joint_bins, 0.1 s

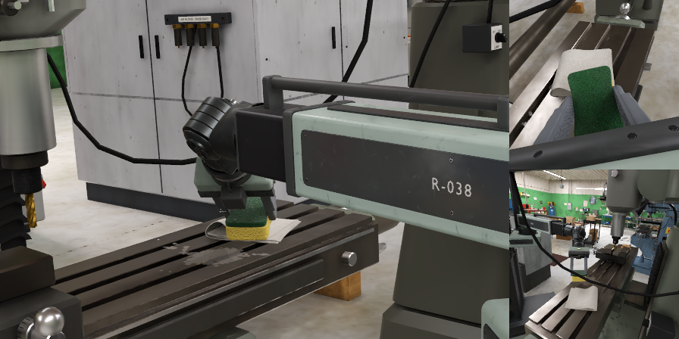R joints 57 86 -41 -59 59, 330 -698 1050, -19 -74 -65, -97 24 0, 57. Torso joints 716. Camera 384 591 1397, -5 -98 -21, -100 6 -6

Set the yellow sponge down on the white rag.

132 142 130 131 125 130 128
